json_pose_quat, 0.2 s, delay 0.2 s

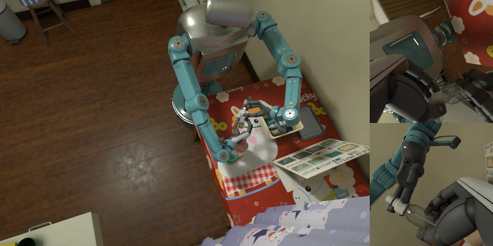R 524 -50 948, -88 48 -4, 47 87 16, 23, tips 14 27 124, 20 67 125, 4 65 125. L 504 -38 998, -27 -86 -42, 87 -41 28, 17, tips 16 -29 124, 22 -61 125, 4 -60 125. Base. Camera 834 -537 2061, -34 17 -93, 39 92 3
{"right": {"position": [0.524, -0.050, 0.948], "rotation": [0.657, -0.121, -0.710, -0.223], "gripper": 0.023, "thumb": [0.014, 0.027, 0.124], "index": [0.020, 0.067, 0.125], "middle": [0.004, 0.065, 0.125]}, "left": {"position": [0.504, -0.038, 0.998], "rotation": [0.381, 0.749, 0.387, -0.380], "gripper": 0.017, "thumb": [0.016, -0.029, 0.124], "index": [0.022, -0.061, 0.125], "middle": [0.004, -0.060, 0.125]}, "base": [0.000, 0.000, 0.000]}

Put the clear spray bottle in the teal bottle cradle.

{"right": {"position": [0.524, -0.050, 0.949], "rotation": [0.657, -0.119, -0.711, -0.222], "gripper": 0.029, "thumb": [0.015, 0.024, 0.124], "index": [0.020, 0.070, 0.125], "middle": [0.004, 0.069, 0.125]}, "left": {"position": [0.503, -0.038, 0.998], "rotation": [0.379, 0.750, 0.387, -0.381], "gripper": 0.002, "thumb": [0.018, -0.044, 0.120], "index": [0.020, -0.046, 0.120], "middle": [0.005, -0.054, 0.123]}}
